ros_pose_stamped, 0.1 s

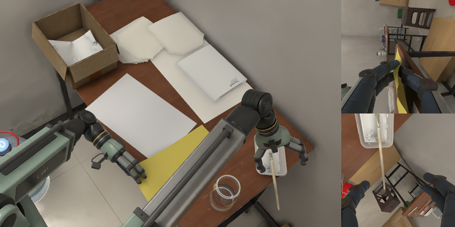R 767 -150 182, 24 -51 -82, 72 -47 50, 98, tips 0 -62 146, 12 53 146, -12 53 146. L 445 98 43, 19 -96 -22, -4 22 -98, 0, tips 0 4 147, 12 -5 148, -12 -6 147. Camera 168 -281 1155, 38 38 -84, 79 -61 8
right_pose: {position: {x: 0.7670, y: -0.1505, z: 0.1822}, orientation: {x: 0.858, y: 0.420, z: -0.006, w: 0.296}}
right_gripper: {position: 0.0980}
right_thumb: {thumb_x: 0.0000, thumb_y: -0.0620, thumb_z: 0.1465}
right_index: {index_x: 0.0115, index_y: 0.0534, index_z: 0.1458}
right_middle: {middle_x: -0.0115, middle_y: 0.0528, middle_z: 0.1457}
left_pose: {position: {x: 0.4447, y: 0.0978, z: 0.0428}, orientation: {x: -0.077, y: 0.777, z: -0.622, w: 0.064}}
left_gripper: {position: 0.0000}
left_thumb: {thumb_x: 0.0000, thumb_y: 0.0040, thumb_z: 0.1466}
left_index: {index_x: 0.0115, index_y: -0.0050, index_z: 0.1478}
left_middle: {middle_x: -0.0115, middle_y: -0.0064, middle_z: 0.1472}

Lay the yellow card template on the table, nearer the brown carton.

right_pose: {position: {x: 0.7670, y: -0.1506, z: 0.1822}, orientation: {x: 0.858, y: 0.420, z: -0.006, w: 0.296}}
right_gripper: {position: 0.0809}
right_thumb: {thumb_x: 0.0000, thumb_y: -0.0545, thumb_z: 0.1455}
right_index: {index_x: 0.0115, index_y: 0.0433, index_z: 0.1448}
right_middle: {middle_x: -0.0115, middle_y: 0.0425, middle_z: 0.1447}
left_pose: {position: {x: 0.4648, y: 0.1188, z: 0.1029}, orientation: {x: -0.071, y: 0.767, z: -0.634, w: 0.075}}
left_gripper: {position: 0.0001}
left_thumb: {thumb_x: 0.0000, thumb_y: -0.0102, thumb_z: 0.1395}
left_index: {index_x: 0.0115, index_y: 0.0066, index_z: 0.1426}
left_middle: {middle_x: -0.0115, middle_y: 0.0047, middle_z: 0.1423}
